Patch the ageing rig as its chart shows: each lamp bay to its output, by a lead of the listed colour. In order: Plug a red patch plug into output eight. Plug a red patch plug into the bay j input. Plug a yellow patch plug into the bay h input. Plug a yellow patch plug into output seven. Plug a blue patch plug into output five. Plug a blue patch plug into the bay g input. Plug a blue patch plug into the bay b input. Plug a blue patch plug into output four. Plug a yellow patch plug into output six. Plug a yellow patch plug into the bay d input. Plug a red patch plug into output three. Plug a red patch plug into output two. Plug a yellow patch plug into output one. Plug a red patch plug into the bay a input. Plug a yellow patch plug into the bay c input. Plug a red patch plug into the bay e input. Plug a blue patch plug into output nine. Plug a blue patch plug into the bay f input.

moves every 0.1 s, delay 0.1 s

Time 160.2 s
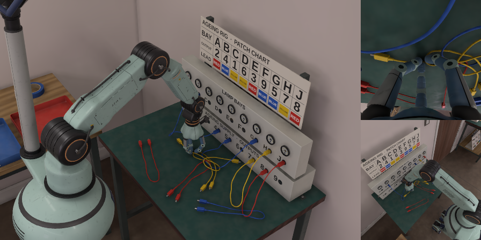C539 R516837605500600500527500404005t500494649i516509647m494505649e479703570

Rt500515491i484491492m518488488
R499504499i491495495
R495503498t500512493
R488503496
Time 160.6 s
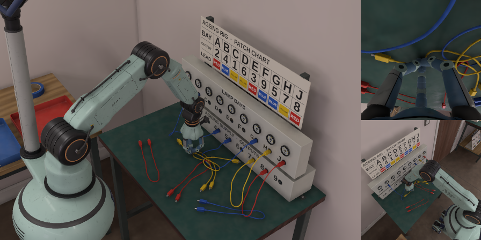C539 R515837605500600500527500404000t500497647i507504643m495505648e479704570

R479503493
R475503491500500500500
R475503490
R475503490
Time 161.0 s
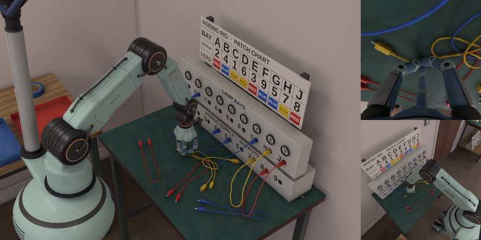C539 R508837602501600501527500404000t500497647i508504643m497507647e476700571

R475503491
R475503491
R475503491
R475502490
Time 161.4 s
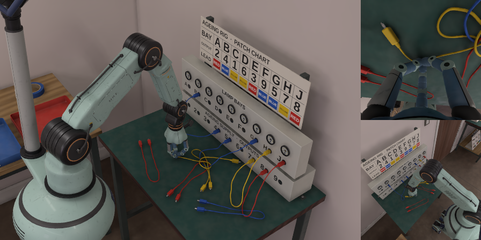C539 R498837599501600501527500404000t500497647i508504643m497507647e473696571

R476502491
R484502494
Rm515488489
R498499499t500507495i495498498m509491492
